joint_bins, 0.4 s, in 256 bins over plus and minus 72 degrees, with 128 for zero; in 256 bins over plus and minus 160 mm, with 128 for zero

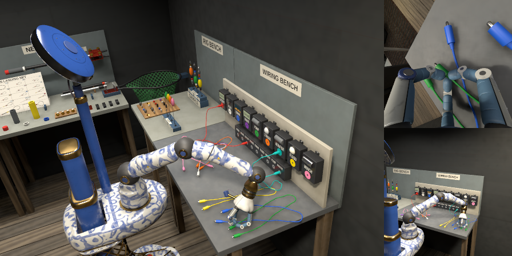R joints 34 56 -2 62 -22 85 -42, 422 -377 826, -52 -11 -85, 83 18 -53, 7, tips 0 -15 130, 9 4 132, -9 4 132. Torso joints 439. Base. Camera -45 -1334 1930, 28 83 -49, 92 -37 -10

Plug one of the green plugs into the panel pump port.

128 124 129 128 128 131 125 0 128 128 128 127 128 128 128 128 128 128 128 128 128
